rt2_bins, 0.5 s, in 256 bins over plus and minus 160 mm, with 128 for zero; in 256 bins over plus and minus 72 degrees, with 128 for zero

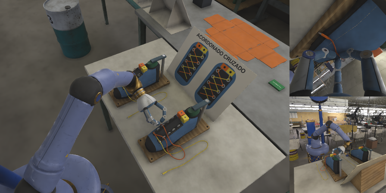R 557 60 94, 13 -90 -41, 31 -35 88, 12, tips 0 -14 132, 12 7 132, -12 7 132. Base. Camera 279 -277 856, 31 53 -79, 86 -50 0

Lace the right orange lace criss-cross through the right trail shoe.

0 129 121 124 128 128 128 235 128 128 128 128 128 128 128 128 128 128 128 128
